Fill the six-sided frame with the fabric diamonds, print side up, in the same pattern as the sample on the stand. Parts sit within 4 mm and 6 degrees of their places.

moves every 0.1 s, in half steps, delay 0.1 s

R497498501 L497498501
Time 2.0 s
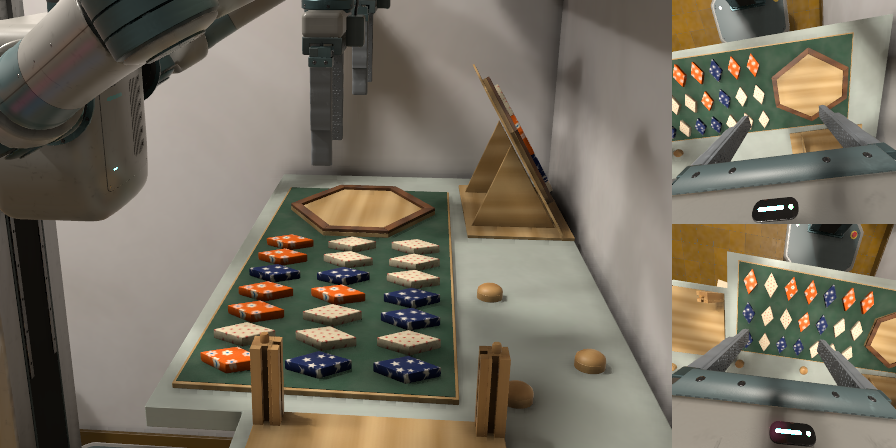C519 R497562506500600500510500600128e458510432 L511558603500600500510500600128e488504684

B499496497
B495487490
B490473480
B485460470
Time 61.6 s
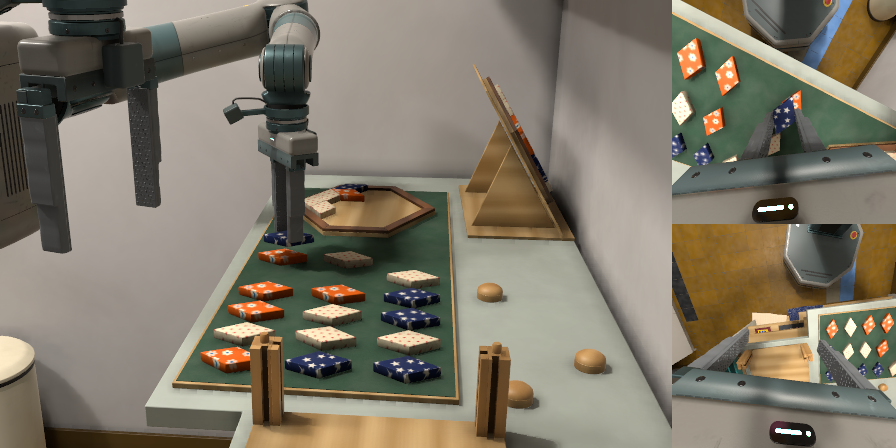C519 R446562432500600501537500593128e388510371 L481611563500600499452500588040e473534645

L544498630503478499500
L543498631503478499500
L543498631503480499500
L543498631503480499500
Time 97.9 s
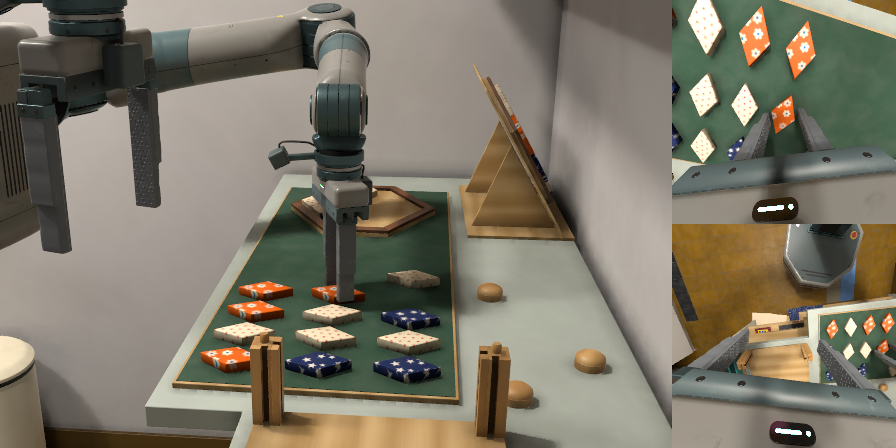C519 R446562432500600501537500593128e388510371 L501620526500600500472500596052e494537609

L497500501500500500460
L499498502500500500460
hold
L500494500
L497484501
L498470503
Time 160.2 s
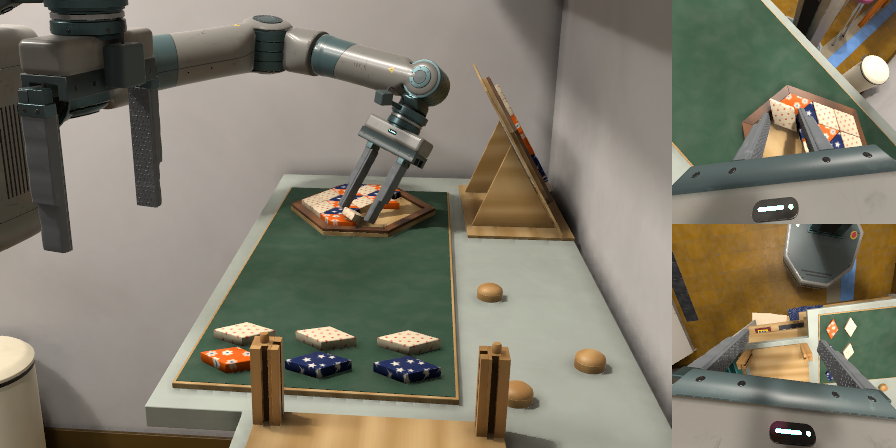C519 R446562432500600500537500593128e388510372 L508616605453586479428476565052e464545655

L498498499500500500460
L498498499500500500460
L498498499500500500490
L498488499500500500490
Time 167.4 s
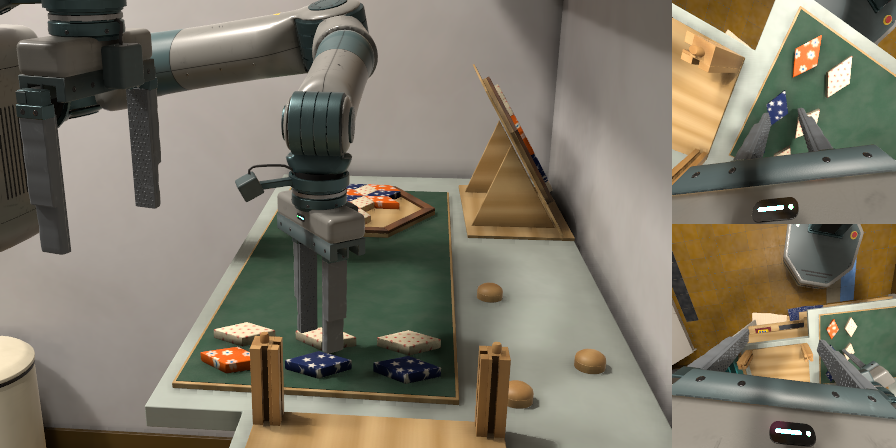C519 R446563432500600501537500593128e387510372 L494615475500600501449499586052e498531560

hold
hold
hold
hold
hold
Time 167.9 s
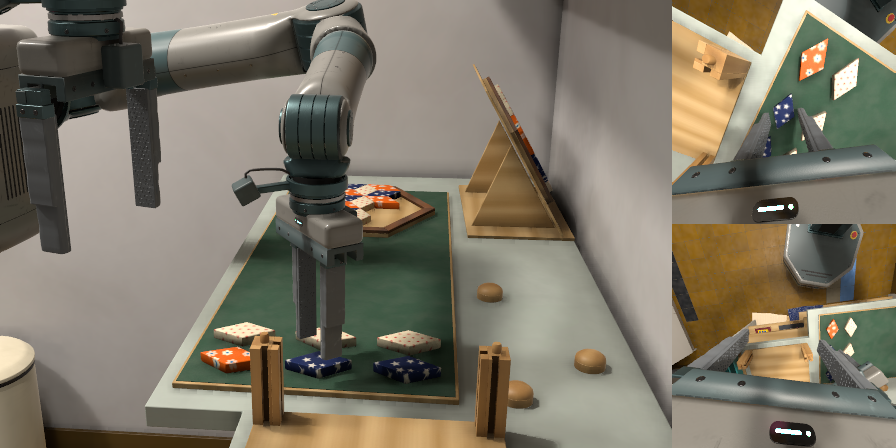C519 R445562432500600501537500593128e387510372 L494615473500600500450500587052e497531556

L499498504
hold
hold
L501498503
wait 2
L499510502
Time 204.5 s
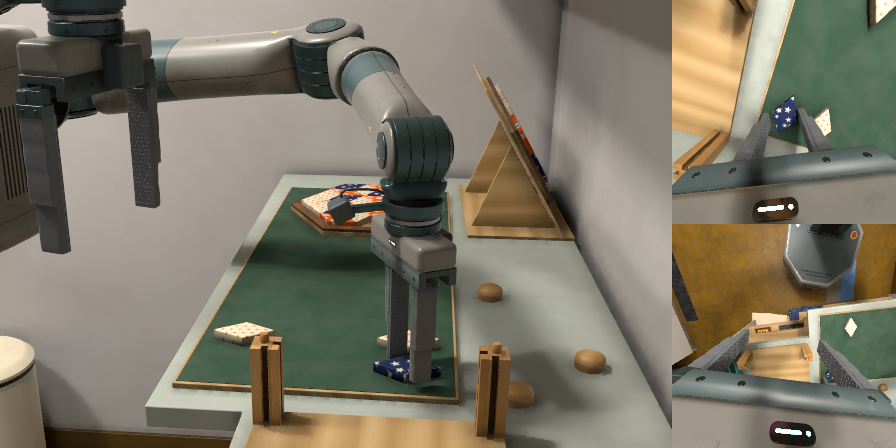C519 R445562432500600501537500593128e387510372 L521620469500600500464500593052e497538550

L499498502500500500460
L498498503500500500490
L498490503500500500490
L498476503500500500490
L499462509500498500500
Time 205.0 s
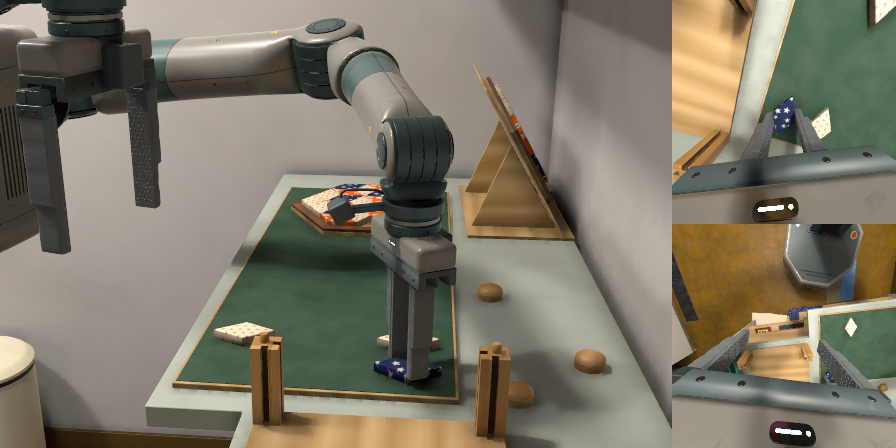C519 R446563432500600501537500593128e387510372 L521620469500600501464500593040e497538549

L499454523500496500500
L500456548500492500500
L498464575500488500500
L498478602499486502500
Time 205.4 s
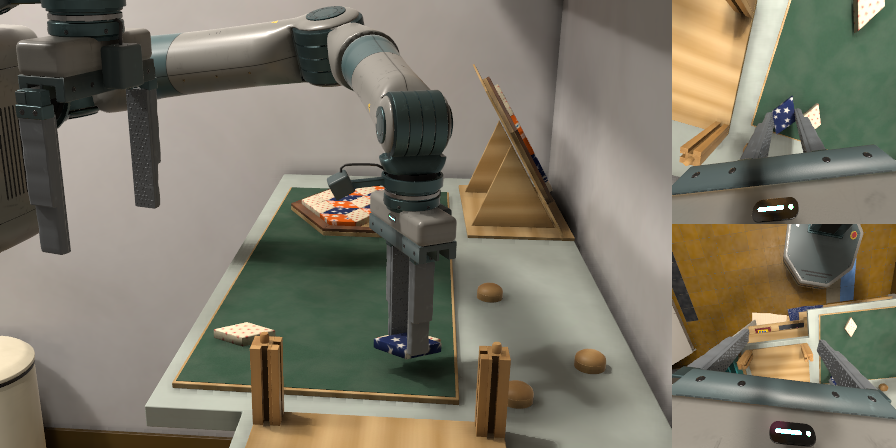C519 R445563432500600501537499593128e387510372 L521613473500600500461500592040e497534553

L498486623499484502500
L498492638499484502500e508490630
L498496645502484501500e500490634
L497498646502484501500e494490630
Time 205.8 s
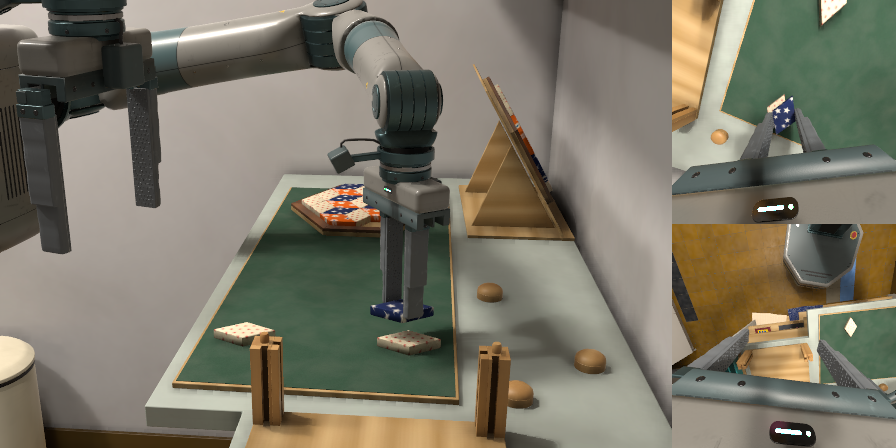C519 R446562432500600501537499593128e387510372 L521611490500600499454501589040e499531572

L496498644502484501500
L496500644502484501500
L496498644502484501500
L498498645502484501500
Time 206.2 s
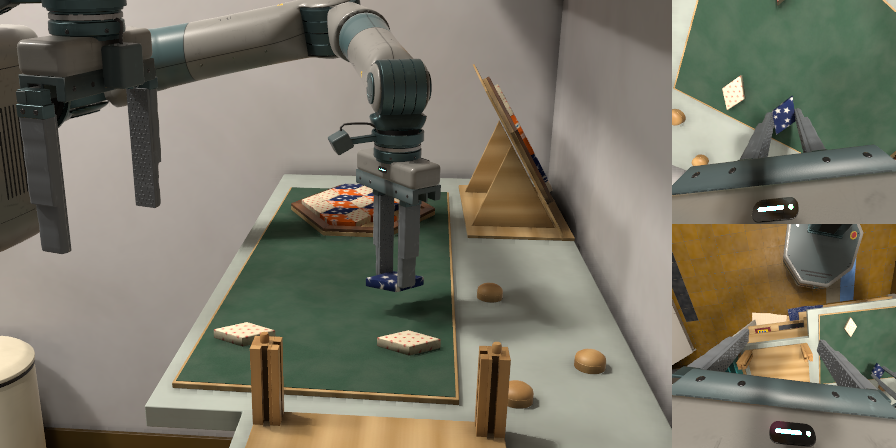C519 R446562432500600501537499593128e387510371 L520611518501600500445501583040e497530596

L496498644502484501500e461508625
L496498644502484501500e455506619
L498498642502484501500
L498498642500486500500
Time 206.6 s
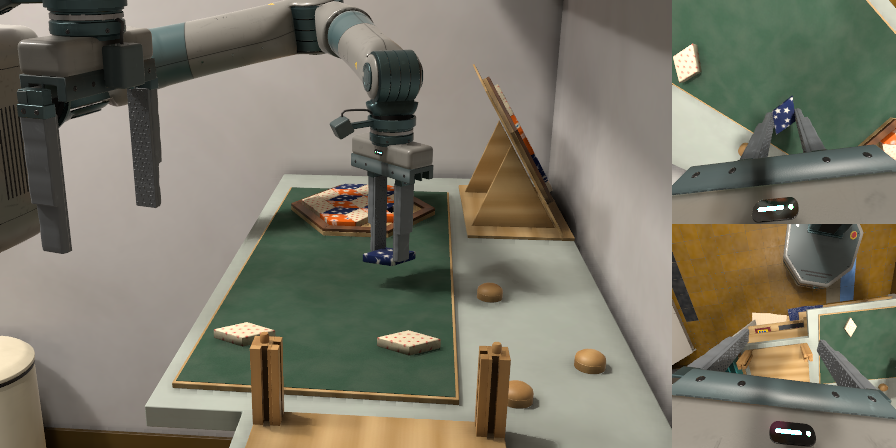C519 R446562432500600501537500593128e387510372 L520611542500600500437500578040e490531618

L498498642500486500500
L498498642500484500500
L496500644502484501500e431518598
L496502644502484501500
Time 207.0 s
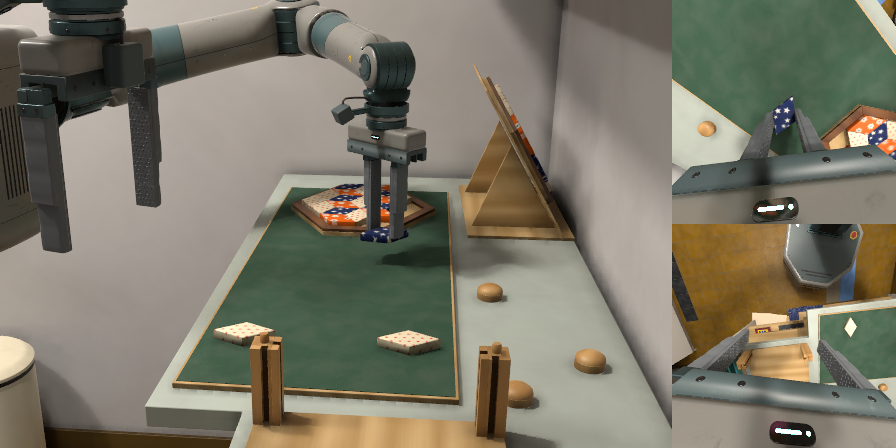C519 R446562432500600501537500593128e387510372 L519611566500600499431501572040e479534638

L498504642502484501500
L496504634502484501500
L497504620503484499500
L497504596503486499500
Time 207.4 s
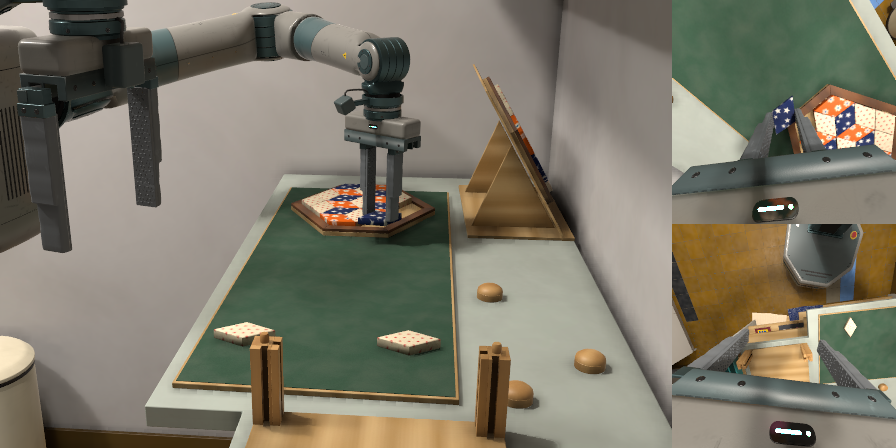C519 R446562432500600501537500593128e387510372 L519612589500600499424500565040e466539653

L498502568503488499500
L499502542
L498500521500496500500
hold
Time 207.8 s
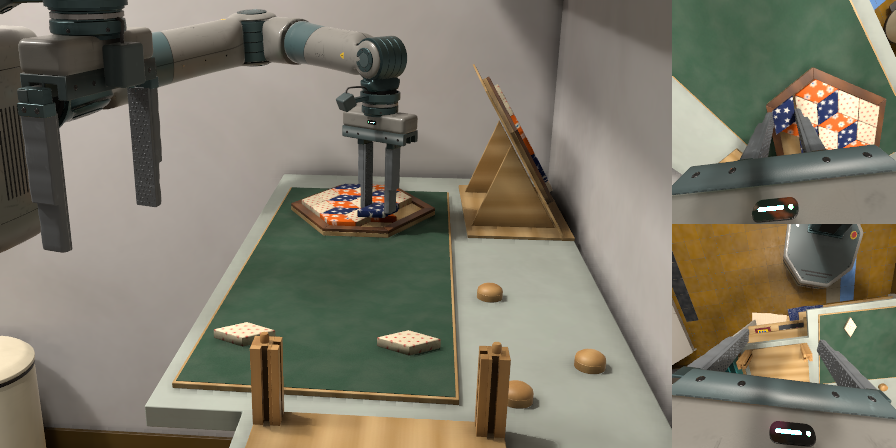C519 R446562432500600500537500593128e387510372 L518613601500600500420500560040e458542660

hold
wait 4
L496504499
L496512499
L496516499
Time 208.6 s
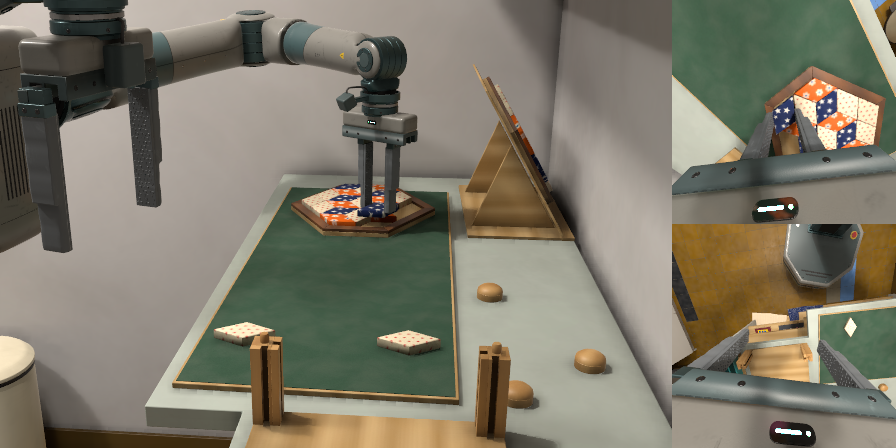C519 R446562432500600500537500593128e388510372 L518613602500600500420500560040e457543661

L498514499
L496510502
L497506505
L497504505
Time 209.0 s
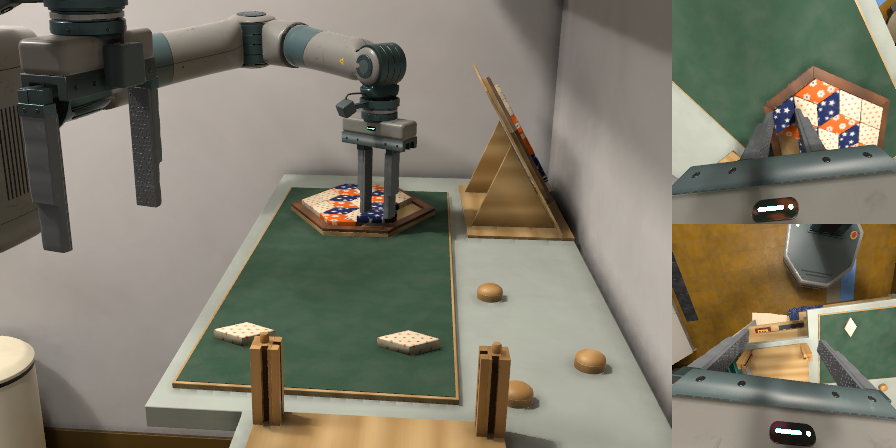C519 R446562432500600500537500593128e388510372 L518616602500600500420500560040e457543661

L498504503
L497504501
hold
L498500499
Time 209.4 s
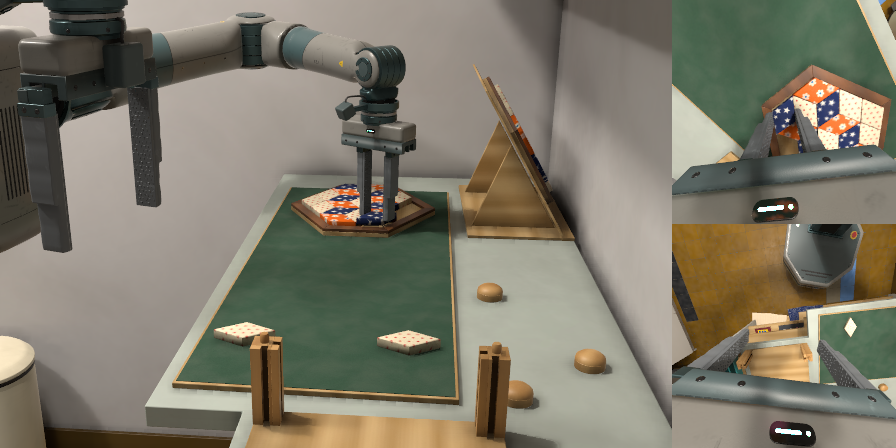C519 R446562432500600500537500593128e388510372 L518617602500600500420500560040e457544661

L498498499500500500512
hold
hold
hold
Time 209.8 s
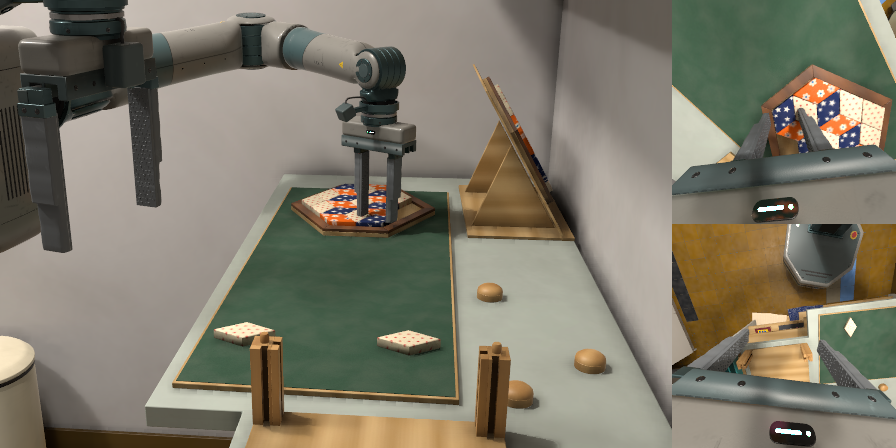C519 R446562432500600500537500593128e388510372 L518617602500600500420500560052e457544661

hold
L497488501
L497480498
L497476486501502498500
L499480468501504498500e522482481
L501484441500508500500e539476466
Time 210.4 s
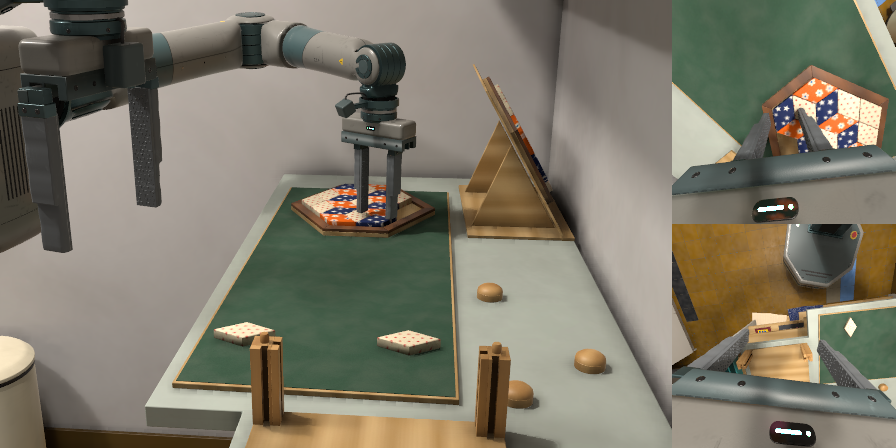C519 R446562432500600500537500593128e388510372 L518615602500600500420500560052e457544661

L500490416500512500500e554472451
L499494392500514500500
L500496376500516500500
L501496367500514500500
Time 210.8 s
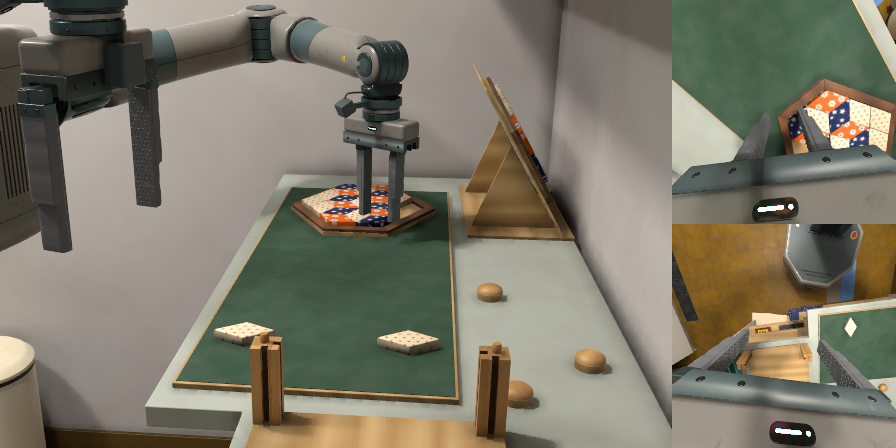C519 R446562432500600500537500593128e388510372 L519613592500600500423500564052e464539655

L502496362500514500500
L502498362498514499500e574472398
L502498362498514499500
L501498364498514499500
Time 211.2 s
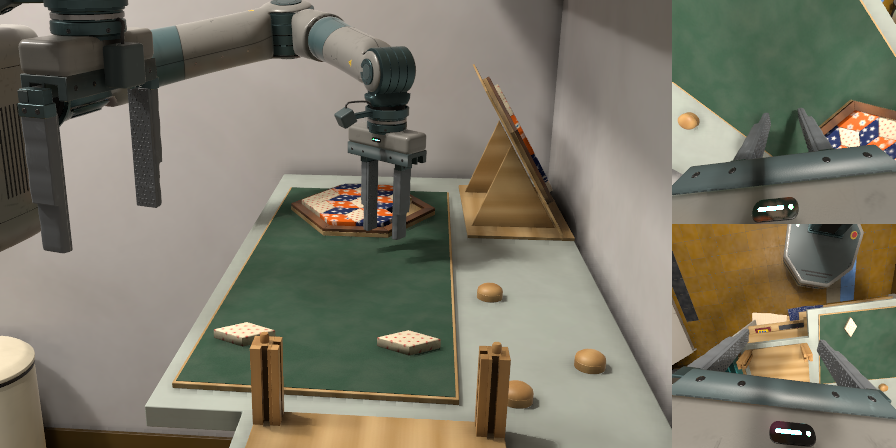C519 R446562432500600500537500593128e388510372 L520613567500600501429499571052e477535640

L501496364498514499500
L501498364498514499500
L502498362498514499500
L501498364500516500500e546492375
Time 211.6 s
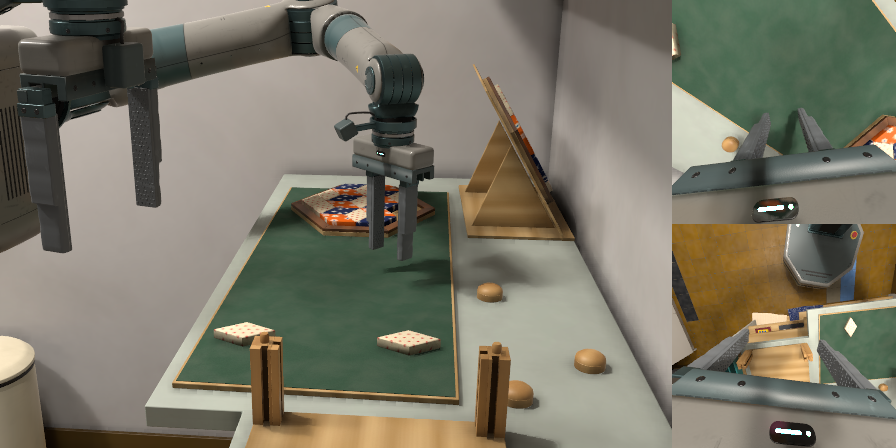C519 R446562432500600500537500593128e387510372 L521613544500600501435500576052e488532622

L502498362498516499500e540490371
L501498364498516499500
L501502364498514499500
L503502365498514499500
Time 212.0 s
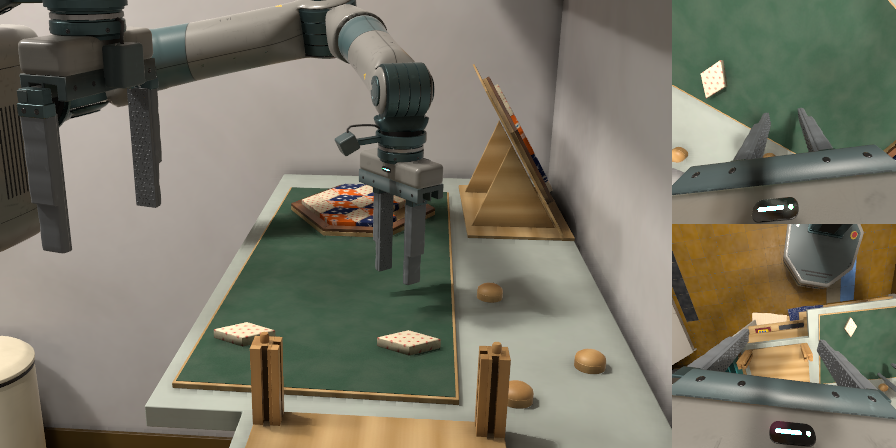C519 R446562432500600500537500593128e387510372 L522613521500600501443499582052e496531600

L503504368498514499500
L502504377498514499500
L501504393498514499500
L500504421498512499500
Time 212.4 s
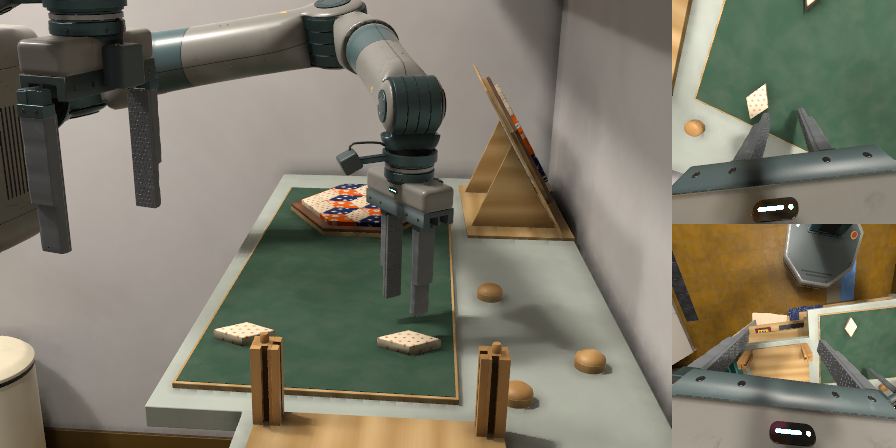C519 R446562432500600500537500593128e387510372 L523614501500600501449499586052e499532579

L499504447498510499500
hold
L499498490
hold
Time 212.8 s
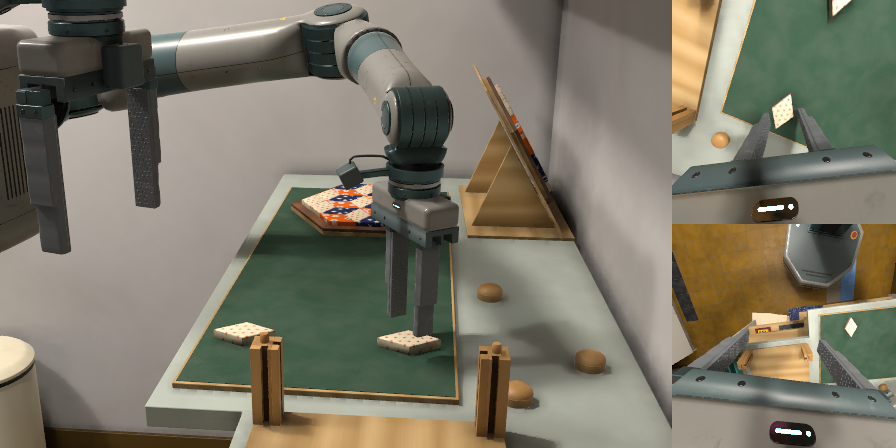C519 R446562432500600501537500593128e387510372 L523615487500600501455499589052e499534568

hold
hold
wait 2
L501498506
hold
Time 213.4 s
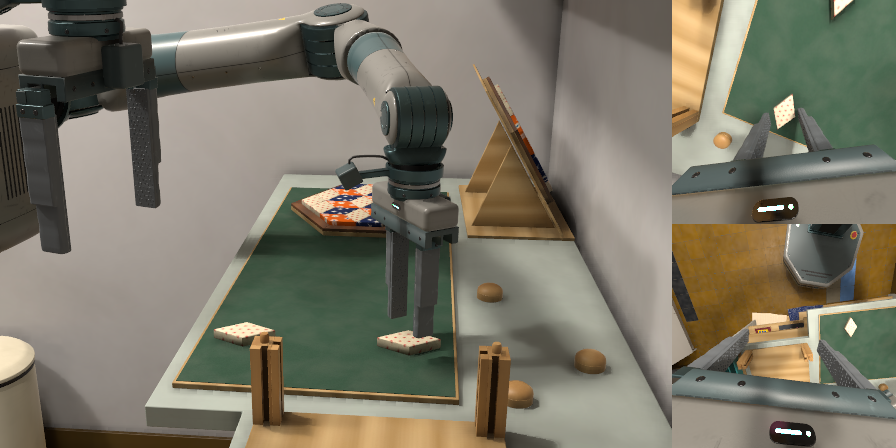C519 R446562432500600501537500593128e387510372 L523615487500600500455500589052e499534568

hold
hold
hold
L498510503
L498520503
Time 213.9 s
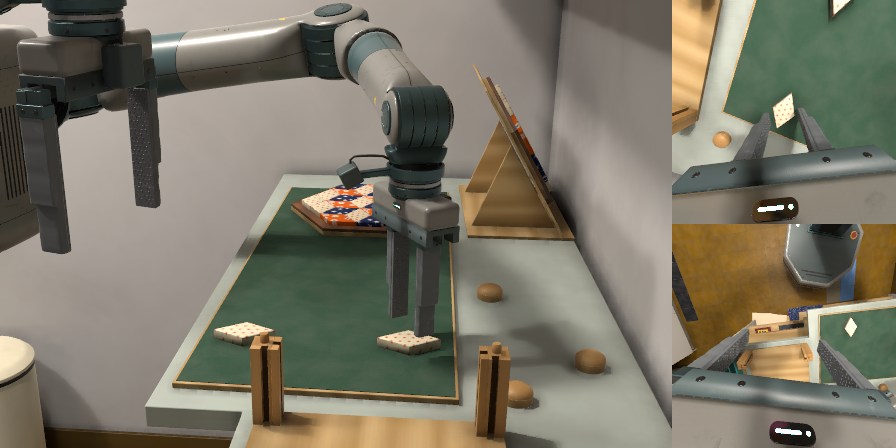C519 R446562432500600501537500593128e387510372 L523615487500600500455500589052e499534568

L498528503
L499526504e502512494
L498518503
L499508502
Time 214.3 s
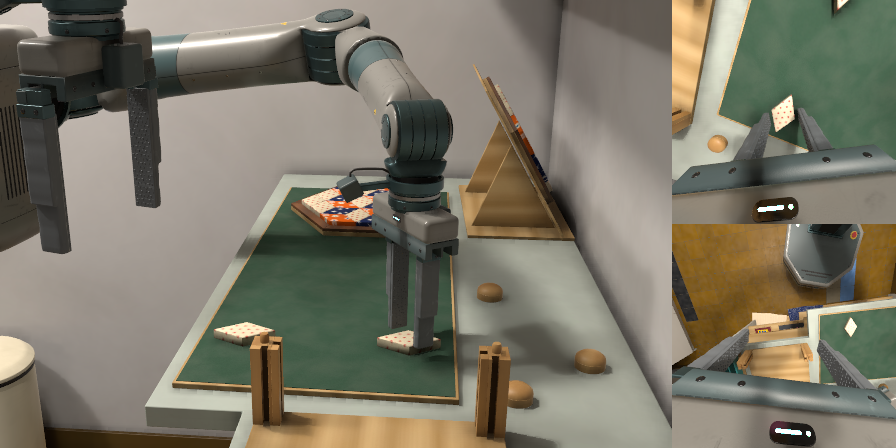C519 R446562432500600501537500593128e387510372 L523619488500600500455500589052e499536568

L499502502
hold
hold
L499498502500500500460
L499498502500500500460
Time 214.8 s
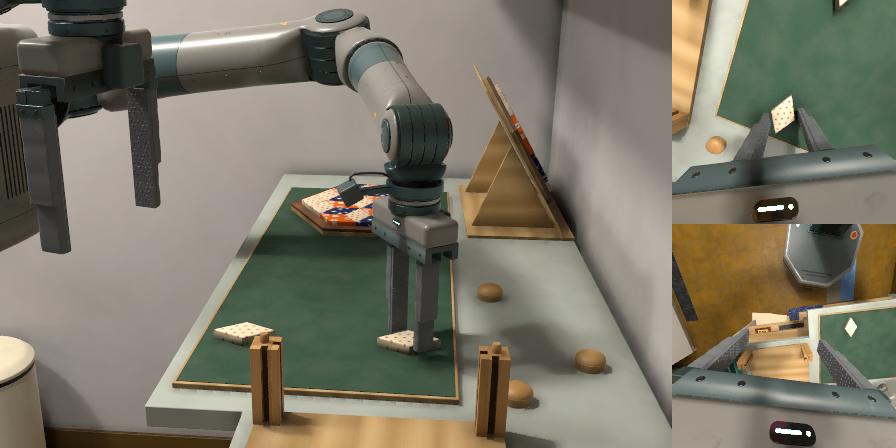C519 R446562432500600501537500593128e387510371 L523620488500600500455500589052e499536568

L497498501500500500460
L499498502500500500490
L499490502500500500490
L499476502500500500490
L499462509500496500500
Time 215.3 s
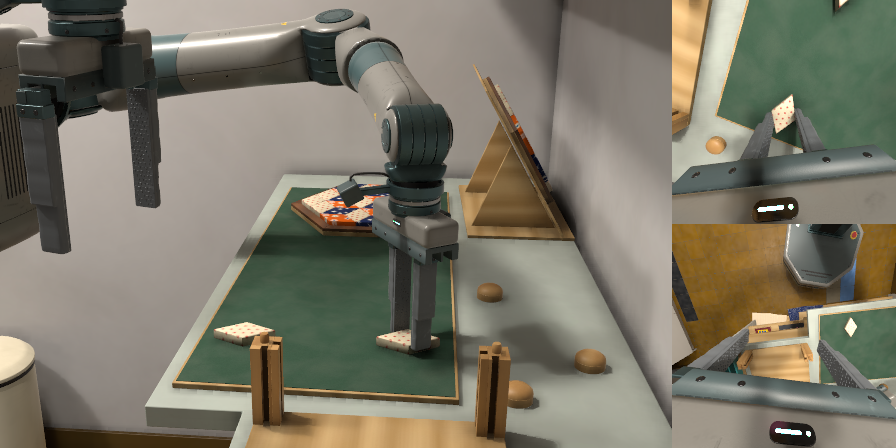C519 R446562432500600501537500593128e387510371 L523620488500600500455500589040e499536568

L499454523500490500500
L501458546500478500500
L502466573500468500500
L504478599500462500500
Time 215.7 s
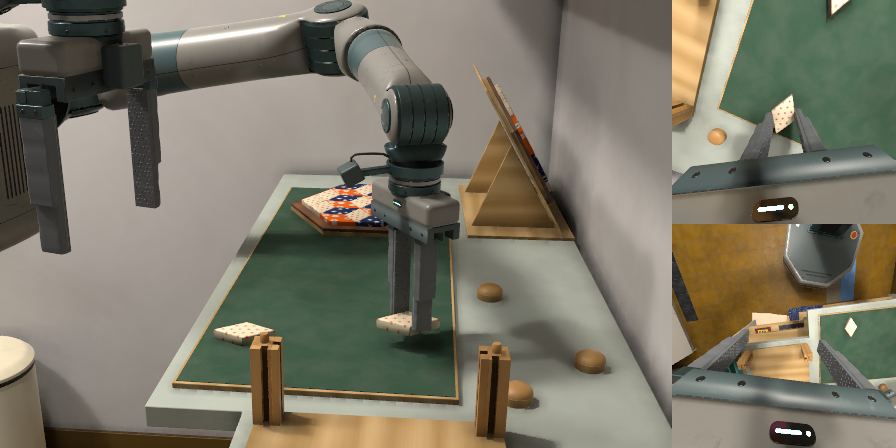C519 R446562432500600501537500593128e387510371 L523615489500600500452500588040e499532571

L506486621500458500500
L507492634499458502500e488490617
L507496639499458502500
L506498640501458503500
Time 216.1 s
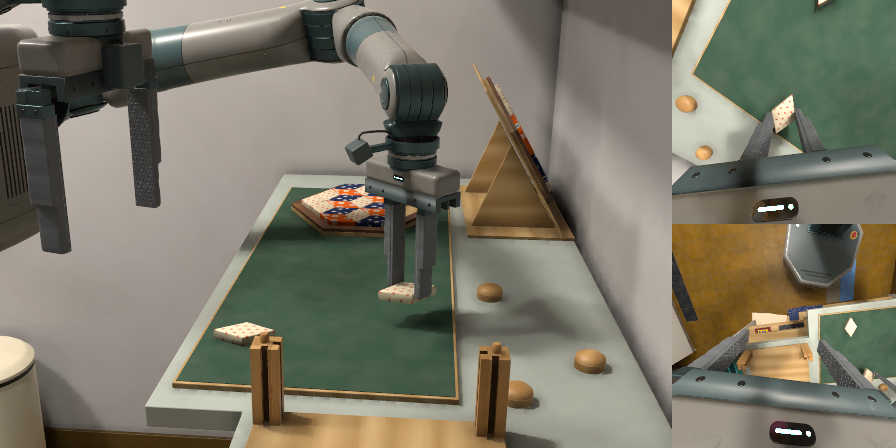C519 R446562432500600501537499593128e387510371 L525611509501600500432501573040e498530589

L506498640502456501500
L506498640502456501500
L509496640502456501500
L509498640502458501500e458504604
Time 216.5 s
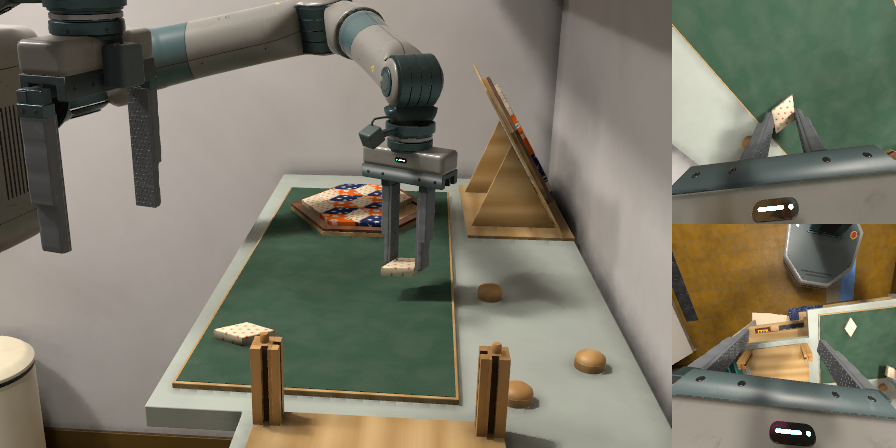C519 R446562432500600501537500593128e387510372 L525611532500600500416500554040e493530610

L507498639502458501500
L507498639501458498500
L507498639501458498500
L507498639501458498500
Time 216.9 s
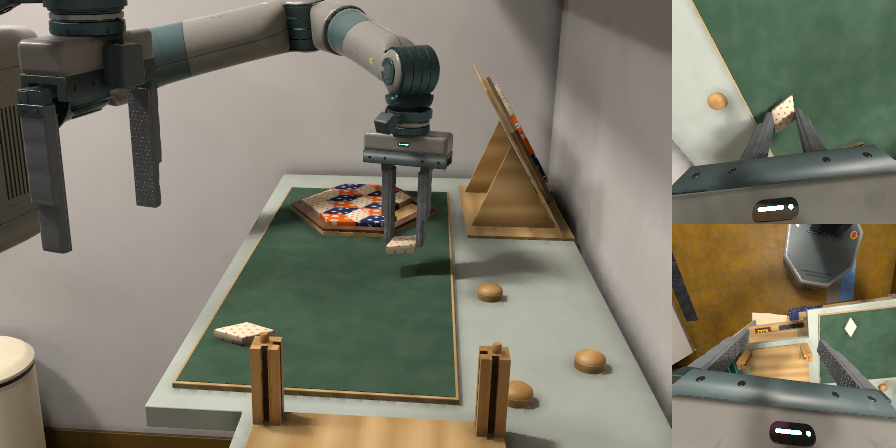C519 R446562432500600501537500593128e387510372 L527611556500600500405500531040e484531629

L507498639502456501500
L507498639502456501500e441516579
L507500639502456501500
L507500639500458500500
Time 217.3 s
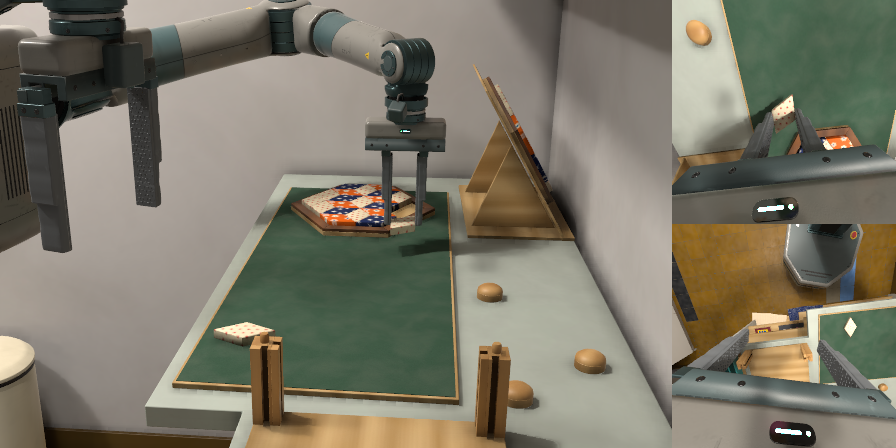C519 R446562432500600501537500593128e387510372 L528611579500600500400500506040e474535645

L505502638501458498500
L505504630503458499500
L505504616503458499500
L503504593502462501500
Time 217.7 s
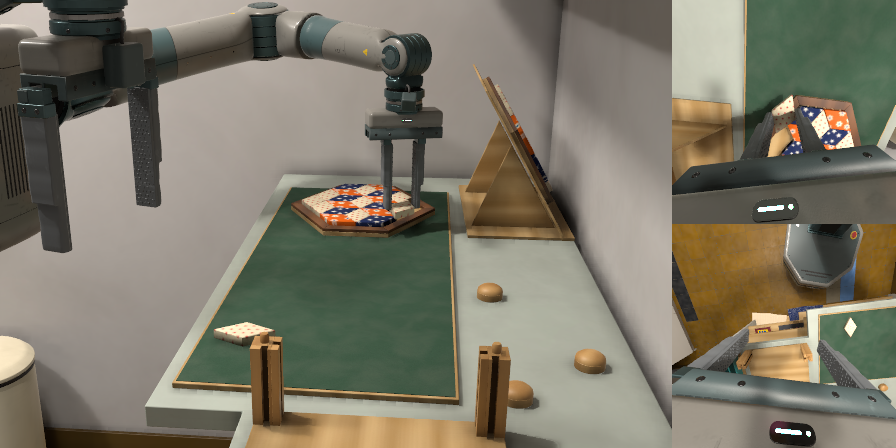C519 R446562432500600501537500593128e387510372 L529611603500600499402500481040e462539656

L504504567500468500500
L501502542501478498500
L500500519503488499500
hold
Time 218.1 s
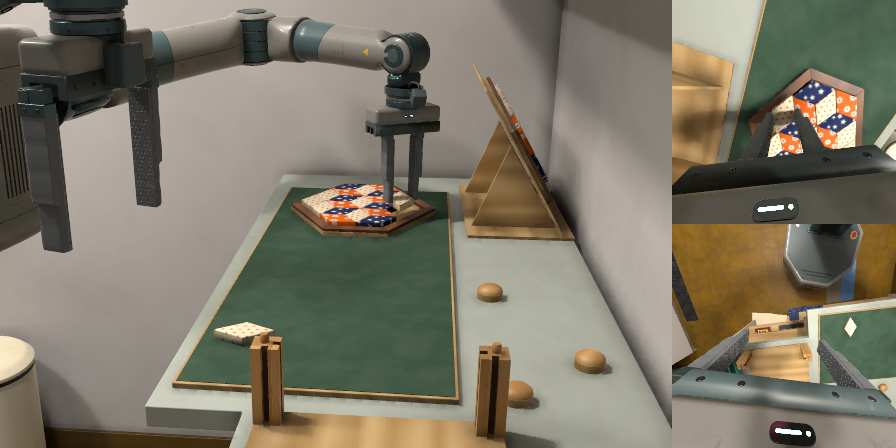C519 R446562432500600500537500593128e387510372 L530613616500600499407499462040e457542661

L497496501
hold
hold
hold
hold
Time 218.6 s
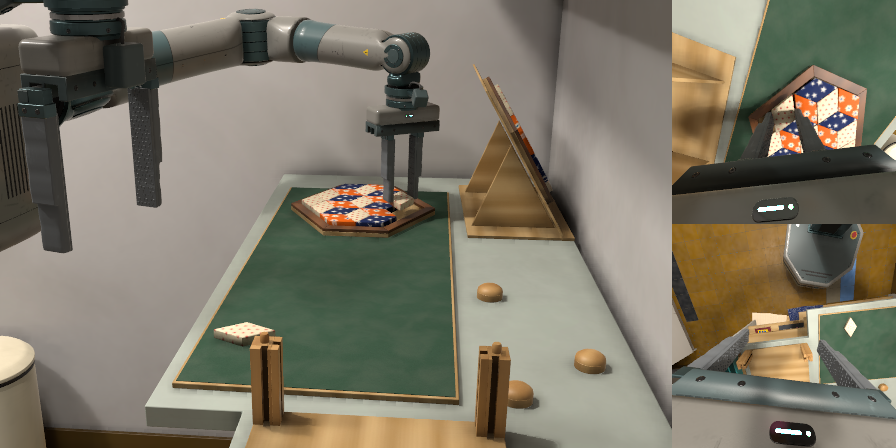C519 R446562432500600500537500593128e388510372 L530613617500600500408500460040e457542661

L496496495
hold
hold
hold
hold
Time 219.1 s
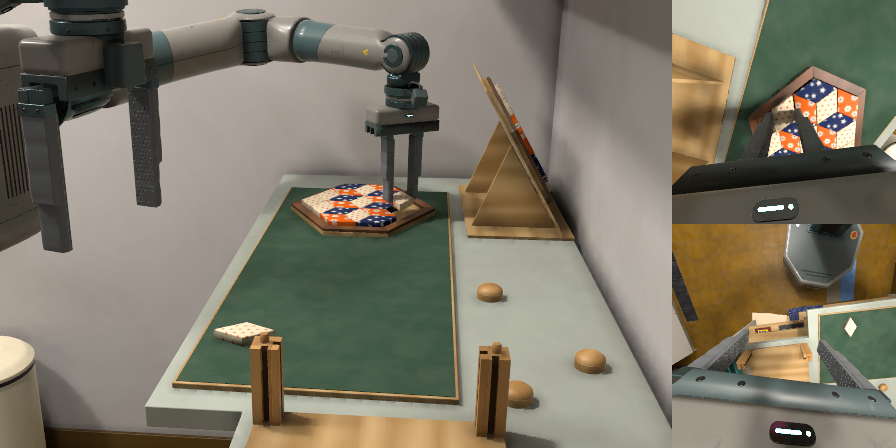C519 R446562432500600500537500593128e388510372 L530612616500600500408500460040e457542661

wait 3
L496506502
L495512504
L495518504
L496514502498500499500
L494510501
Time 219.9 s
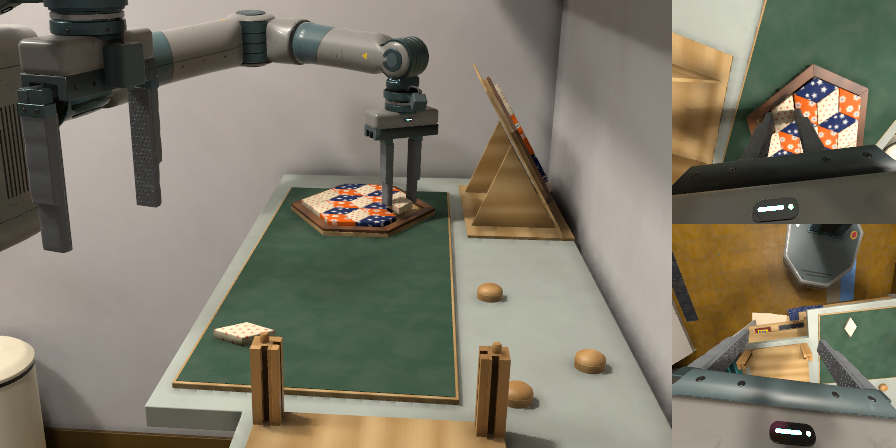C519 R446562432500600500537500593128e388510372 L529615617500600500408500460040e457543661

L490504501
L490504501
L493502500
L496504499
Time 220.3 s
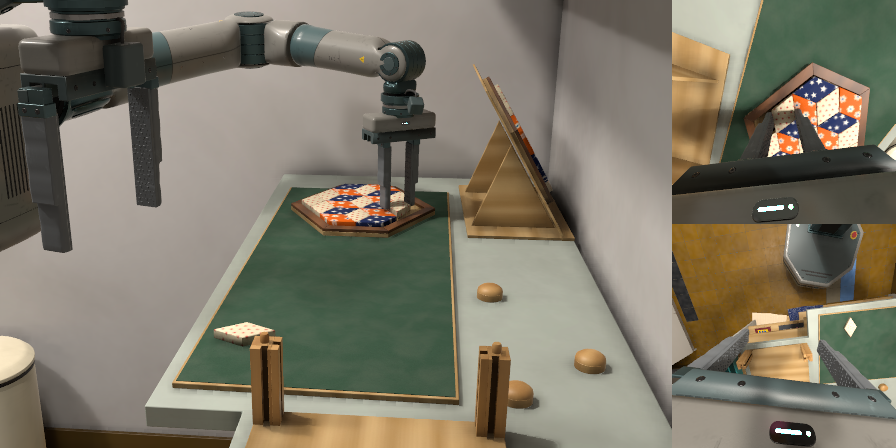C519 R446562432500600500537500593128e388510372 L528616617500600500408500460040e456544662

hold
hold
L498498499500500500512
hold
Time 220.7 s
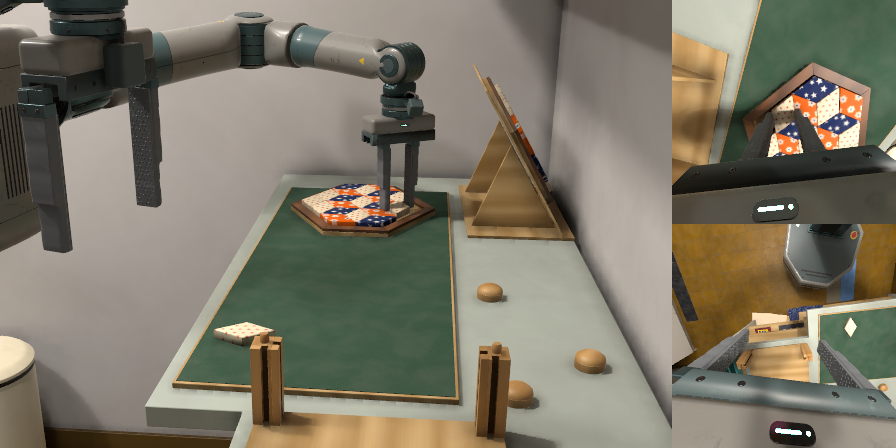C519 R446562432500600500537500593128e388510372 L528617617500600500408500460040e456544662

hold
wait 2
L498488499
L497478498501502498500
L492474487501508498500e502486497
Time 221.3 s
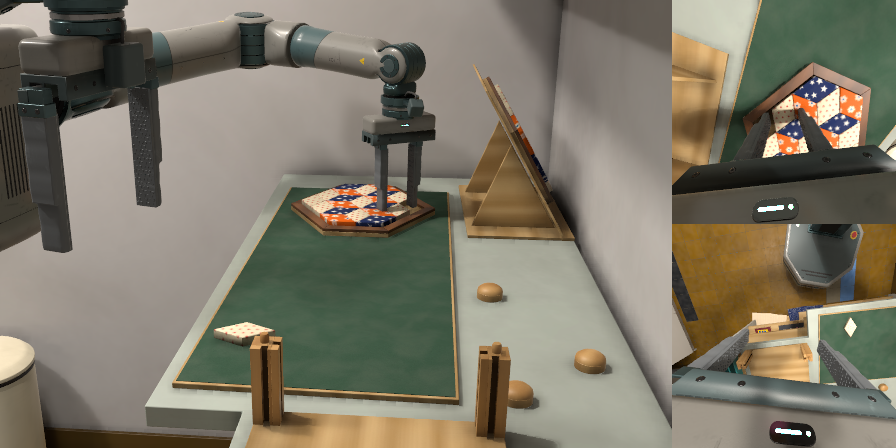C519 R446562432500600500537500593128e388510372 L528617617500600500408500460052e456544662

L484478473500514500500
L472486448500524500500
L462490427500532500500
L450494405500538500500
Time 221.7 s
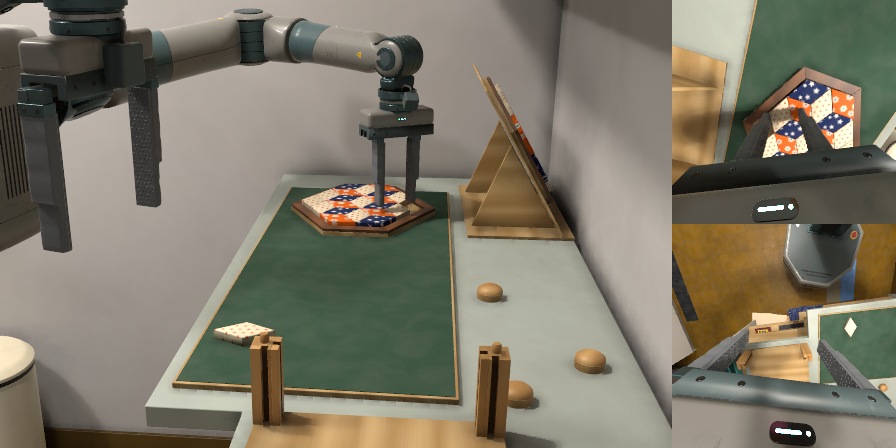C519 R446562432500600500537500593128e388510372 L526614614500600500406500467052e456542662

L443494391500538500500
L439496381499538502500
L439496378499538502500e545474458
L437498377499540502500
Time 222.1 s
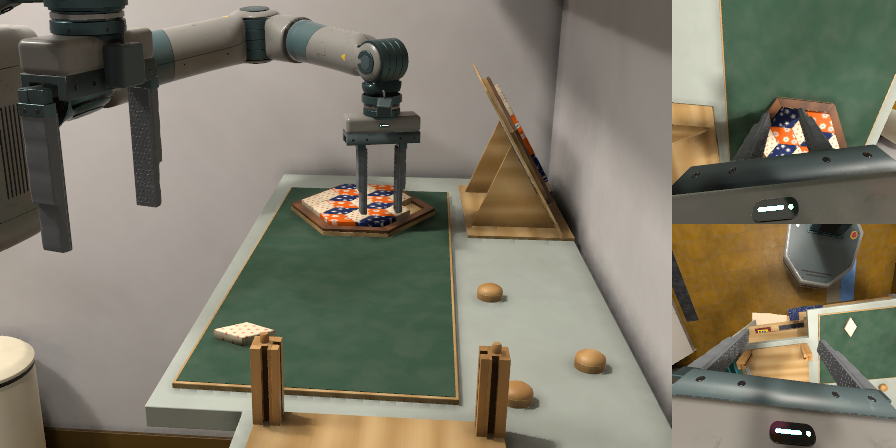C519 R446562432500600500537500593128e388510372 L518613596501600500401501488052e460540658

L437498377500540500500
L437498377500538500500
L438498380499538502500
L438498380499538502500e562476424
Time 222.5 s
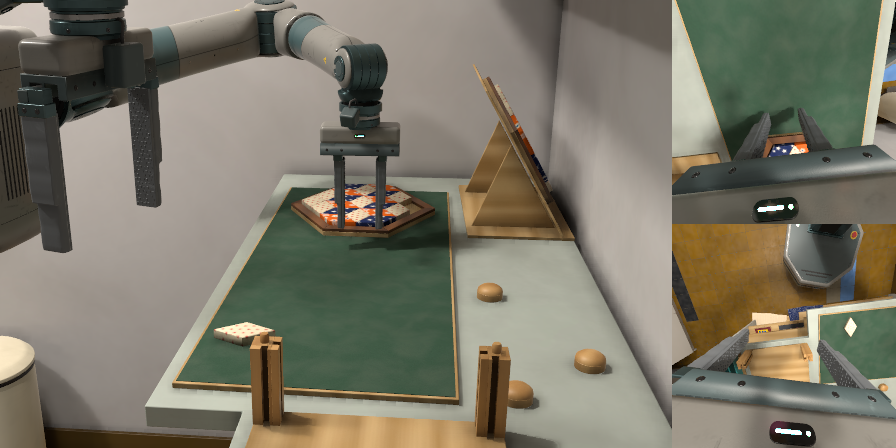C519 R446562432500600500537500593128e388510372 L509613576501600501401501511052e469536650

L438498380499538502500e562472416
L437498377497538501500e563472405
L437498377497538501500e561476396
L437498377499540502500e560478391
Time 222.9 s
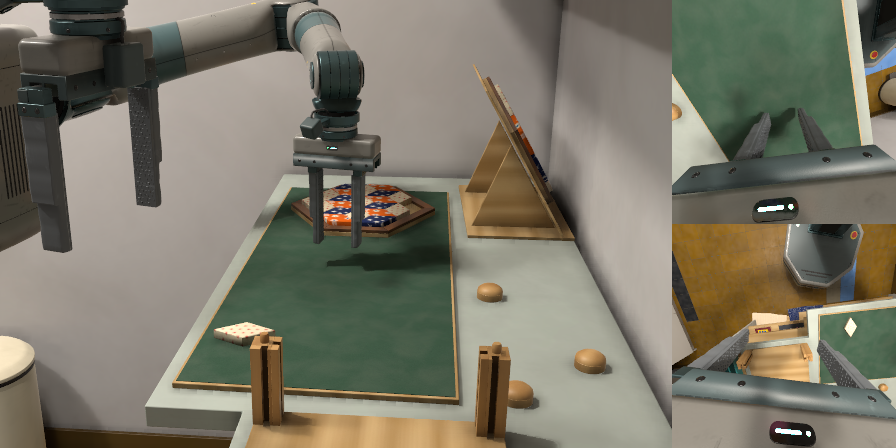C519 R446562432500600500537500593128e388510372 L499613555500600501406500533052e479531636

L438498380499540502500e556480382
L438498380499540502500e551480378
L438498380497538501500
L438500380497538501500
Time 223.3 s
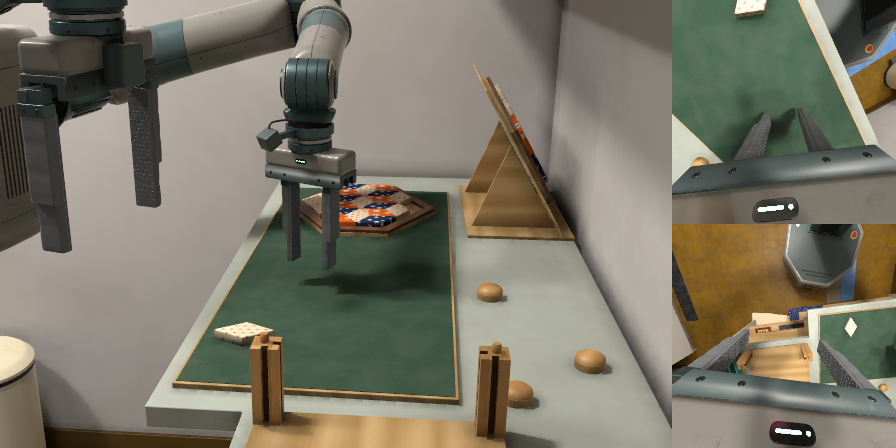C519 R446562432500600500537500593128e388510372 L489613534500600501416500554052e489527617

L439500378498538499500
L439504378500538500500e529498358
L439504381500538500500e520498357
L444506392499538502500e511500373
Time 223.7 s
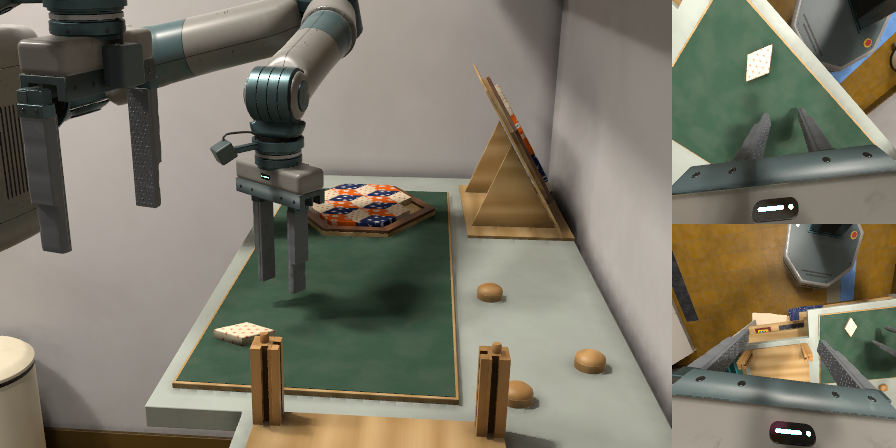C519 R446562432500600500537500593128e388510372 L479613514500600501430500571052e496526594

L451506408497538501500e505506391
L464504431497532501500e501504419
L475502455497526501500e499506444
L487500477e498504470
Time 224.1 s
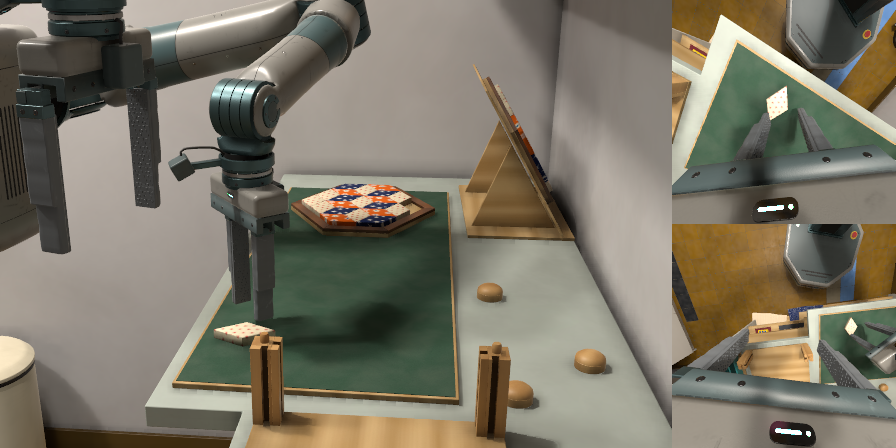C519 R446562432500600501537500593128e387510372 L471615497500600501447499585052e498525574

Le500508488
hold
L499498502
hold
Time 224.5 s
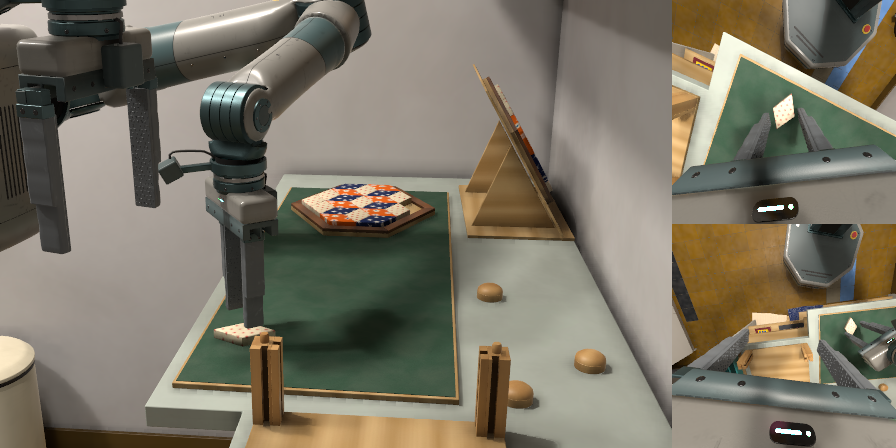C519 R446562432500600501537500593128e387510372 L470615493500600500453500588052e498526570

hold
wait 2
L499500504
hold
hold
